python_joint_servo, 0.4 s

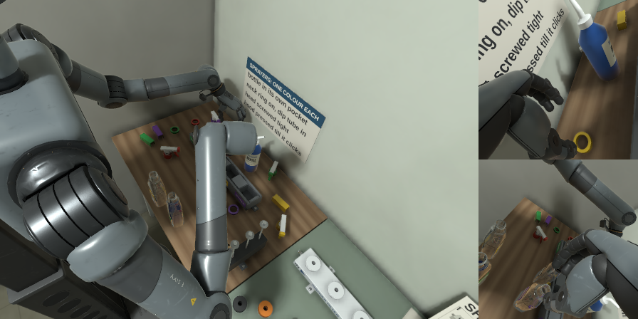R joints 14 38 -28 138 62 -86 -19, 388 -54 296, 0 0 -100, 13 99 0, 38, tips 17 21 123, 26 74 124, 6 76 124, -15 77 121. L joints 28 26 -17 74 53 -61 -34, 651 216 133, 1 -2 -100, -71 71 -2, 57, tips 16 -10 123, 27 -84 125, 6 -84 125, -16 -84 121. Torso joints 785. Base. Camera 125 -472 907, 43 48 -77, 81 -57 9
right.servo_j([0.236, 0.662, -0.489, 2.417, 1.075, -1.509, -0.336])
right.gripper.move(0.038)
right.move_thumb(0.017, 0.021, 0.123)
right.move_index(0.026, 0.074, 0.124)
right.move_middle(0.006, 0.076, 0.124)
right.move_ring(-0.015, 0.077, 0.121)
left.servo_j([0.483, 0.454, -0.304, 1.284, 0.927, -1.064, -0.588])
left.gripper.move(0.057)
left.move_thumb(0.016, -0.010, 0.123)
left.move_index(0.027, -0.084, 0.125)
left.move_middle(0.006, -0.084, 0.125)
left.move_ring(-0.016, -0.084, 0.121)
torso.move(0.785)
base.move(0.000, 0.000, 0.000)

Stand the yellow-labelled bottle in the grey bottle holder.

right.servo_j([0.299, 0.590, -0.766, 2.431, 1.028, -1.498, -0.428])
right.gripper.move(0.042)
right.move_thumb(0.016, 0.017, 0.124)
right.move_index(0.026, 0.075, 0.125)
right.move_middle(0.006, 0.076, 0.125)
right.move_ring(-0.016, 0.076, 0.121)
left.servo_j([0.484, 0.348, -0.322, 1.064, 0.743, -0.814, -0.419])
left.move_thumb(0.016, -0.009, 0.123)
base.move(0.000, 0.000, -0.001)
